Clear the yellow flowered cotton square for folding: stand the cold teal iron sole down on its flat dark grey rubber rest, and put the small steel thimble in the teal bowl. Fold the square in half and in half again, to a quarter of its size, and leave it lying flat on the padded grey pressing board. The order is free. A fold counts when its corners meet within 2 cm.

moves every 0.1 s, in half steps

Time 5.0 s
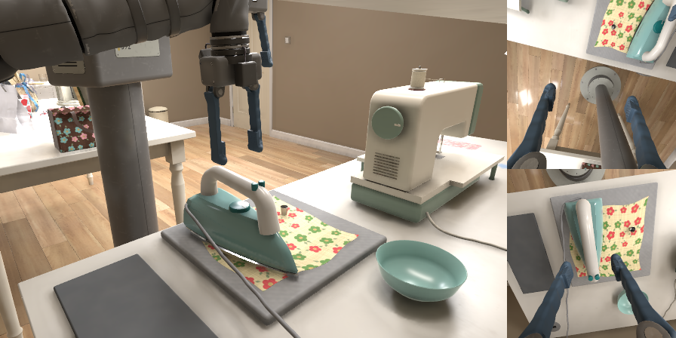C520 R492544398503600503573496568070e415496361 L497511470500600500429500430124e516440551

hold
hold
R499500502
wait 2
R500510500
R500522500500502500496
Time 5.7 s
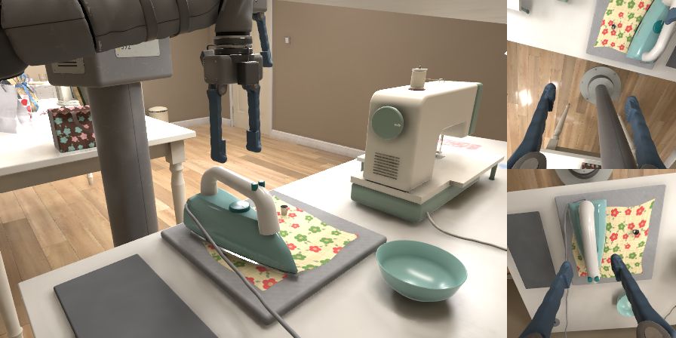C520 R492545399500600500572500570070e419494362 L497511470500600500428500430124e516440551

R497546501500504500500
R496566503500506500493e491544509
R496580503502508501500e489554512
R496584503502508501500
R497572501500508500500
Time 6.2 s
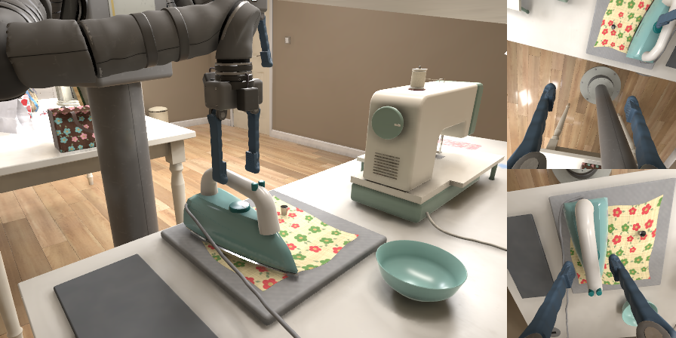C520 R491556399500600500574500567063e417502363 L497511470500600500428500430124e516440551

R497552501
R500530500
hold
R500506500
R500502500500500500460
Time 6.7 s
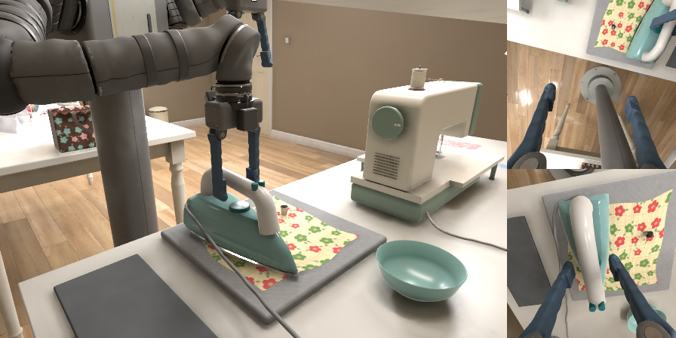C520 R491563400500600500576500565063e416506364 L497511470500600500429500430124e516440551

R498500499500500500460
R500500500500500500460
hold
R500500500500500500460
R500500500500500500472
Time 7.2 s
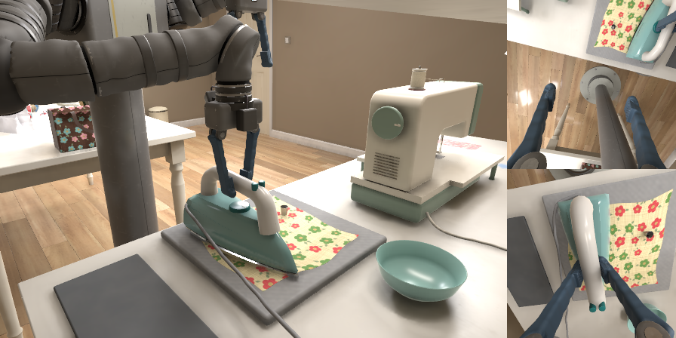C520 R491563400500600500576500565022e416506364 L497511470500600500429500430124e516440551

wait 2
R500498500
R500490500
R500480500
R500460500
R501440503
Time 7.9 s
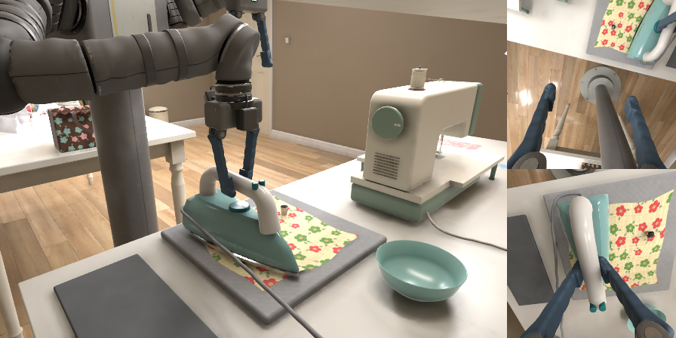C520 R491562399500600499575501566022e416505364 L497511470500600500428500430124e516440551

R503434504
R503436504
R501454503
hold
hold
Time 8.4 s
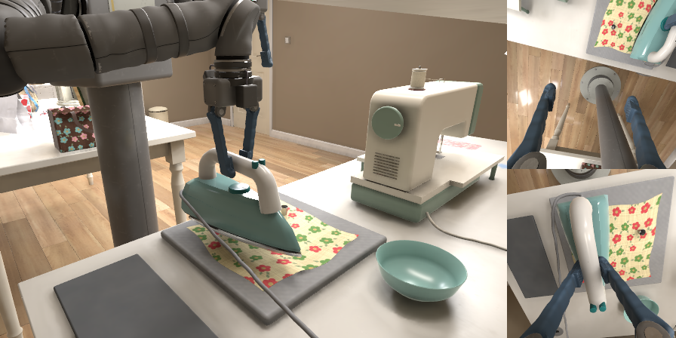C520 R491553399500600500575500566021e417499362 L497511470500600500429500430124e516440551

hold
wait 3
R494490494
R484490484
R465490465
R445492447e433496477
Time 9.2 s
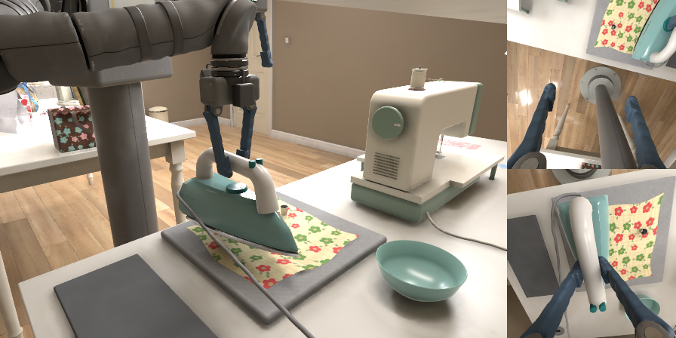C520 R489553397500600500575500566021e415499361 L497511470500600500429500430124e516440551

R426492428e408492473
R413492414500504500500e390484472
R404492404e379472471
R400492400499504502500e375462475
R400494400e375454482
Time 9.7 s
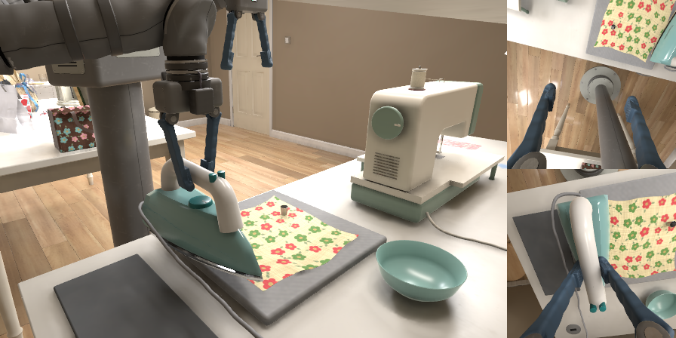C520 R473553382501600501576499565021e393496356 L497511470500600500428500430124e516440551

R400496400496502503500
R408504406
R414514415
R426526428
R436536438
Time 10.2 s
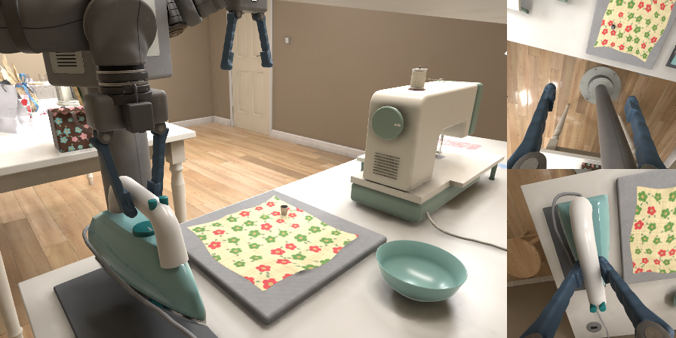C520 R456556364500600500576500564021e372487355 L497511470500600500428500430124e516440551

R452534454
R467526468
R480512482
hold
hold
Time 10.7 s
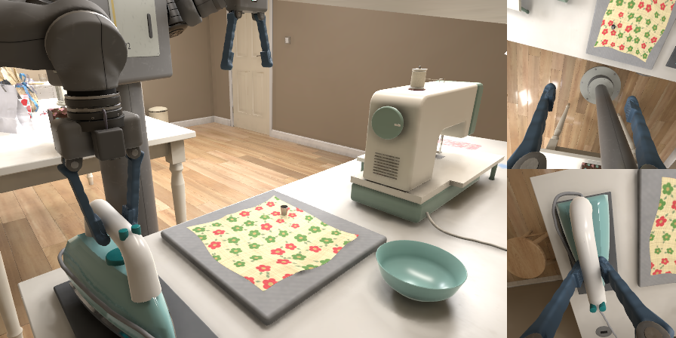C520 R449562357500600500577501564021e367484355 L497511470500600500429500430124e516440551

hold
hold
R500498500
R498504499
R498512499
R498516499
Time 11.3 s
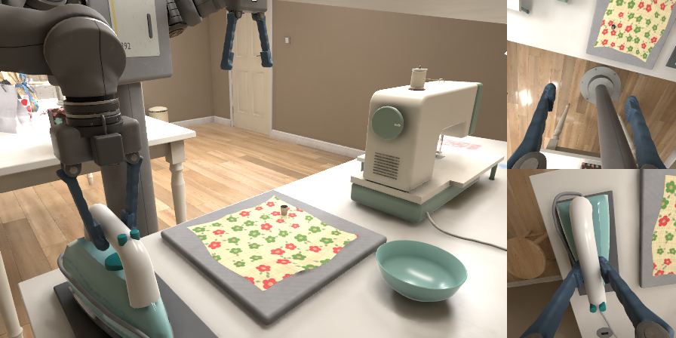C520 R449564357500600500577501564021e367484356 L497511470500600500428500430124e516440551

R498516499500498500500
R498520499501498498540
R498514499500498500540
R496510503500498500540
R496508503502498501540
